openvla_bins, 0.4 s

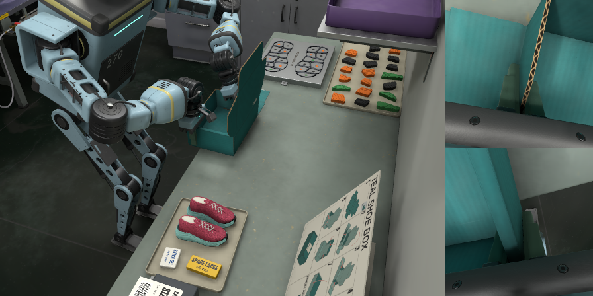R -94 -28 1455, 5 75 66, -40 62 -68, 11. L 79 -150 1603, 39 79 47, -40 61 -69, 2. Base. Camera 1751, -3 -76 -65

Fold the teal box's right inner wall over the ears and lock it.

127 128 128 133 123 132 16 128 128 128 128 128 128 0 128 128 128
